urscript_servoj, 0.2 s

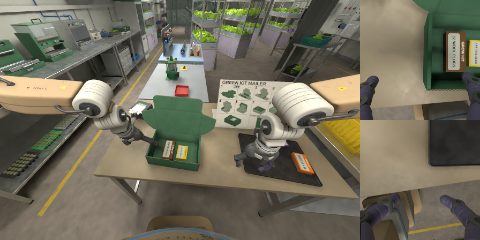R joints 113 35 -119 128 -71 4 -76, 312 -273 137, 1 -8 -100, -25 -96 8, 62, tips 0 -40 146, 0 39 147. L joints 102 29 -109 111 -66 -10 -104, 422 177 129, 26 -11 -96, -9 -99 8, 126, tips 0 74 146, 0 -74 147. Torso joints 523. Base. Head 0 44. Camera 102 0 596, 72 0 -70, 0 -100 0
servoj([1.9768, 0.6175, -2.0821, 2.2388, -1.2453, 0.0654, -1.3337]) # right
rq_move(129) # right
set_thumb([0.000, -0.040, 0.146]) # right
set_index([0.000, 0.039, 0.147]) # right
servoj([1.7749, 0.4982, -1.8960, 1.9357, -1.1446, -0.1811, -1.8126]) # left
rq_move(0) # left
set_thumb([0.000, 0.074, 0.146]) # left
set_index([0.000, -0.074, 0.147]) # left
set_torso([0.523])
set_base([0.000, 0.000, 0.0000])
set_head([0.0007, 0.7691])

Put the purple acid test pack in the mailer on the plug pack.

servoj([1.9829, 0.7301, -2.1231, 2.1713, -1.2467, 0.0248, -1.5309]) # right
rq_move(130) # right
set_thumb([0.000, -0.039, 0.146]) # right
set_index([0.000, 0.039, 0.146]) # right
servoj([1.7751, 0.4984, -1.8959, 1.9372, -1.1450, -0.1816, -1.8115]) # left
set_index([0.000, -0.074, 0.146]) # left
set_base([0.000, 0.000, -0.0005])
set_head([-0.0020, 0.7677])
